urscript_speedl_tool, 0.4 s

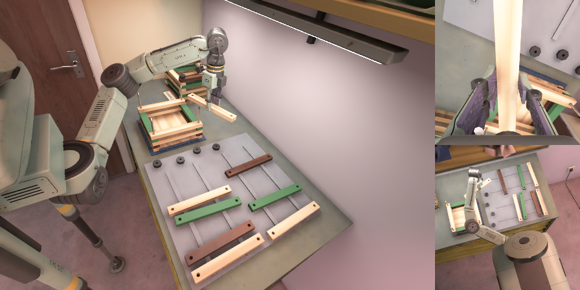R 21 455 711, 0 100 -1, -62 0 -79, 29. Base. Camera 674, 7 69 72, 100 -10 0

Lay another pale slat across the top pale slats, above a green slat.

speedl(in_tool([-0.226, -0.046, 0.013, 0.00, 0.00, 0.56]), a=5)
rq_move(213)
set_base([0.000, 0.000, 0.000])
